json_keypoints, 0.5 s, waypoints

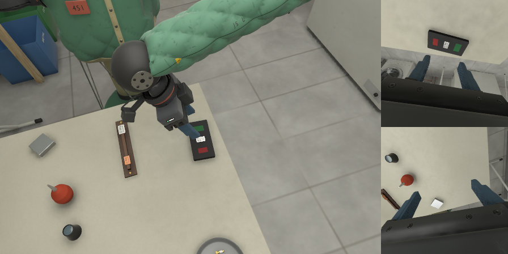R 690 -267 181, 0 0 -100, 0 -100 0, 110. L 604 224 96, 5 39 -92, -100 1 -5, 60. Camera 934 204 609, -53 3 -85, 17 98 -8
{"right": {"points": [690.5, -266.5, 300.9, 690.4, -201.5, 180.9, 690.2, -331.5, 181.0]}, "left": {"points": [598.0, 177.3, 206.2, 563.5, 224.8, 94.1, 643.7, 223.7, 97.7]}}

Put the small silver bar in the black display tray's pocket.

{"done": true}
